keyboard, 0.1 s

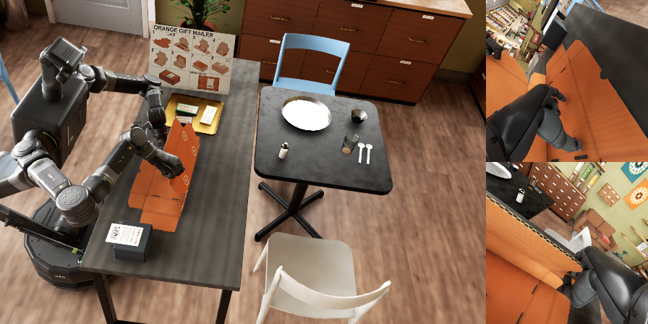R -110 1218 997, 15 99 -2, 98 -15 -12, 0, tips 17 42 106, 18 58 107, 7 45 63, -10 43 56, -22 41 51. L -160 1370 1171, 27 96 1, -7 1 100, 60, tips 12 6 123, 14 -95 125, 6 -44 73, -10 -40 65, -22 -39 59. Base. Camera 1385, 10 74 67, 99 -13 0

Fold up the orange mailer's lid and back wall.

R> d2 thumb -1 -4 3 index -1 4 2 L> x4
